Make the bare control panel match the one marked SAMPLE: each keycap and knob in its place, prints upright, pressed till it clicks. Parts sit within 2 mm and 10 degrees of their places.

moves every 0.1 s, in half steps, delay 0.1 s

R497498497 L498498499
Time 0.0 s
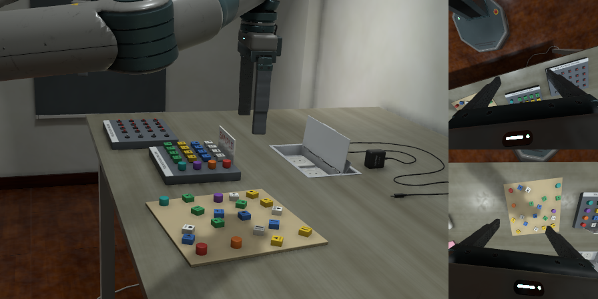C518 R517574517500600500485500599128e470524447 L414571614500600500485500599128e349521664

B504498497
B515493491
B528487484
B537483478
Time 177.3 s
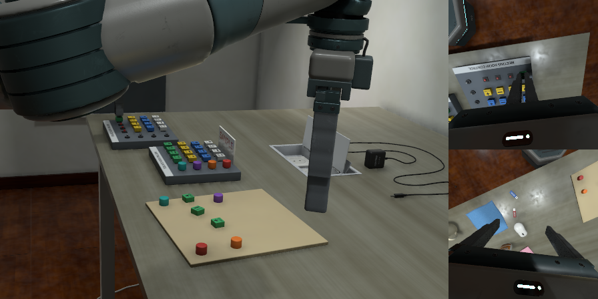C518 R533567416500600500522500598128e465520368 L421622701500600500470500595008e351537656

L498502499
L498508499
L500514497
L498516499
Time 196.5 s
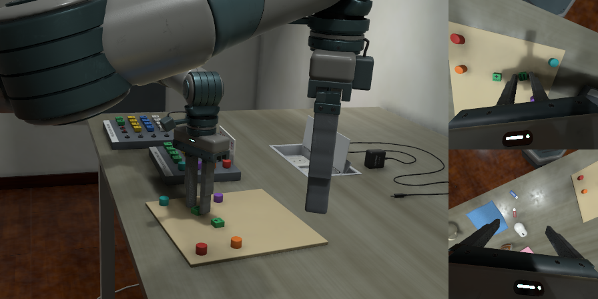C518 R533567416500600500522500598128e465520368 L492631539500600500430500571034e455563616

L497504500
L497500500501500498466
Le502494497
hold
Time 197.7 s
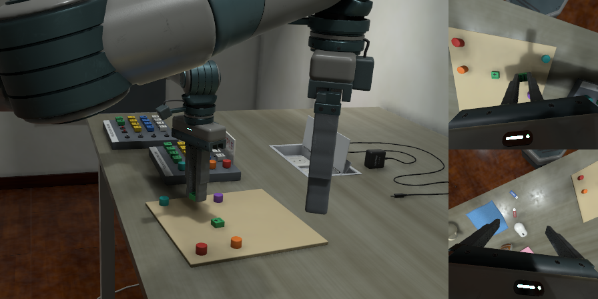C518 R533567416500600500522500598128e465520368 L489622546501600500438500579022e451556622

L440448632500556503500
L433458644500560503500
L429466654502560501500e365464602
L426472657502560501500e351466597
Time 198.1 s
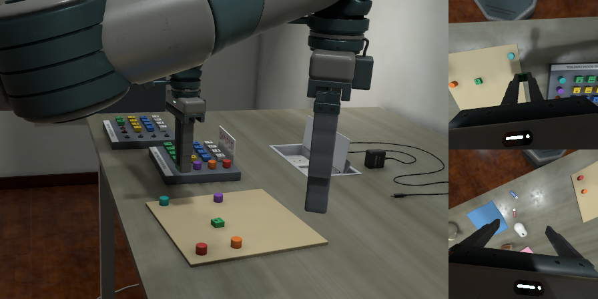C518 R533567416500600500522500598128e465520368 L479615569500600500468500595022e432550640

L427478660502560501500e345470585
L428482658502560501500e342472572
L428486658502562501500
L426488657502562501500
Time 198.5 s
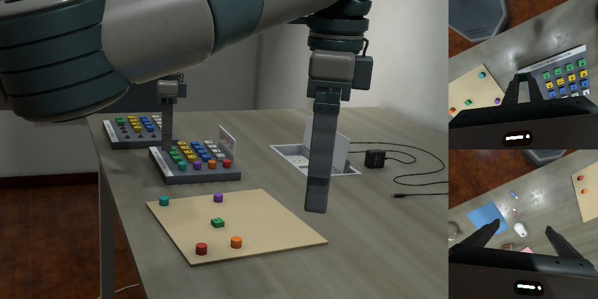C518 R533567416500600500522500598128e465520368 L467612595500600500503500600022e404545653

L425490659502562501500
L425492659502560501500
L427496660503560500500
L427498660501560498500
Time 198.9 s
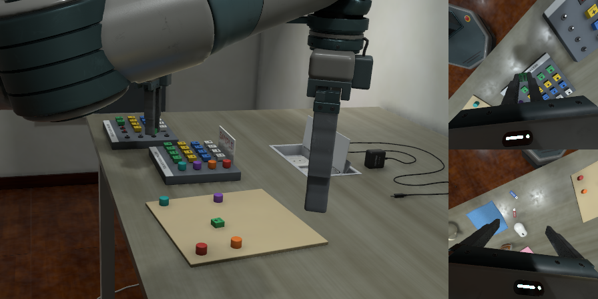C518 R533567416500600500522500598128e465520368 L455611622500600499537501593022e378542658

L427500660503562500500
L427502660503562500500
L425504659503562500500e409488492
L426508657503562500500
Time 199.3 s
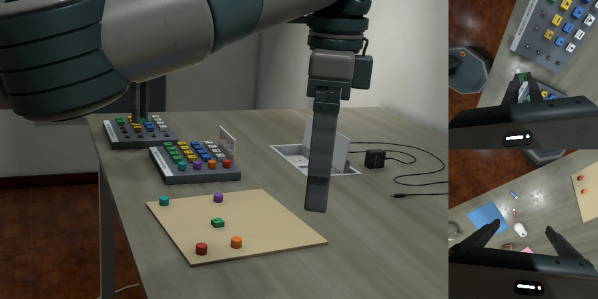C518 R533567416500600500522500598128e465520368 L443611649500600499567501574022e358538657

L429510649503562500500
L434516640503560500500
L443520624503556500500
L451526603503548500500
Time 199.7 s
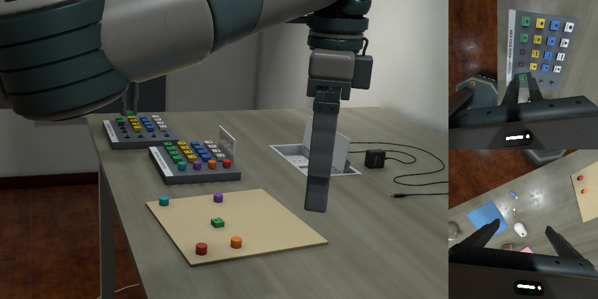C518 R533567416500600500522500598128e465520368 L432614674500600499588500547022e349536656

L467530568503536500500
L483532537503526500500
L493526512
L498516503
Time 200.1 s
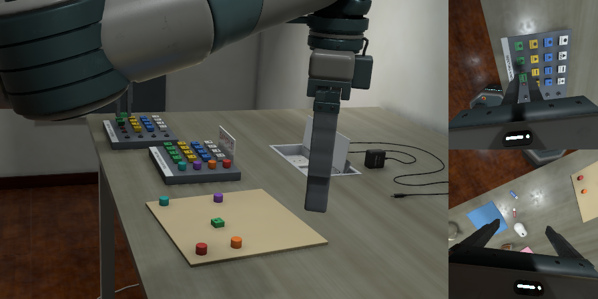C518 R533567416500600500522500598128e465520368 L428620683500600500595500530022e348536655

L498506499500502500500
hold
hold
L500498497
hold
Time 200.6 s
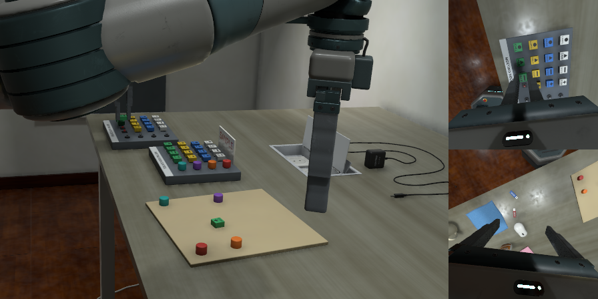C518 R533567416500600500522500598128e465520368 L428621683500600500596500530022e349536655

hold
hold
hold
L498496496
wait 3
L498510496
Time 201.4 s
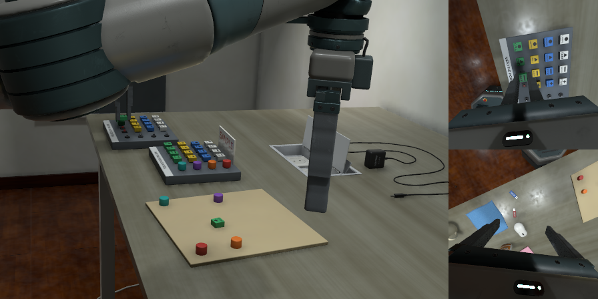C518 R533567416500600500522500598128e465520368 L428621682500600500596500530022e349536655

L496524495
L496528495
L497524498
L498514499
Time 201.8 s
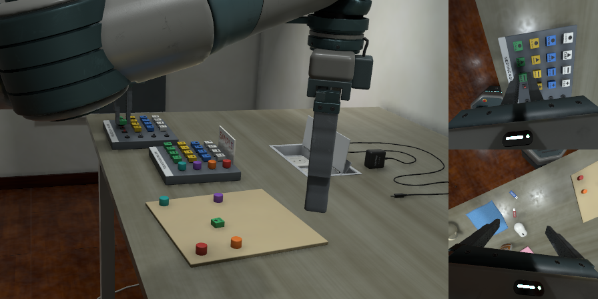C518 R533567416500600500522500598128e465520368 L428625682500600500596500530022e349536656

L498508499
hold
L498500499500500500510
L500498497500500500507
